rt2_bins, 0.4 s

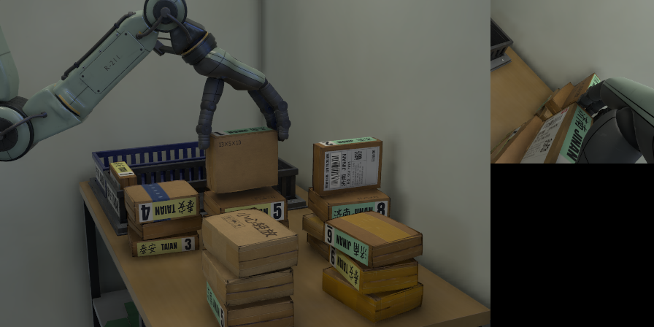R 530 -198 240, 0 -17 -98, 100 -7 1, 115, tips 20 -14 146, 27 130 145, 5 129 149, -16 125 145. Base. Camera -22 -1221 521, 46 84 -27, 88 -48 -1

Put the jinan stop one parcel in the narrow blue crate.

0 120 193 143 128 128 175 13 128 128 128 128 128 128 128 128 128 128 128 128 128 128 128
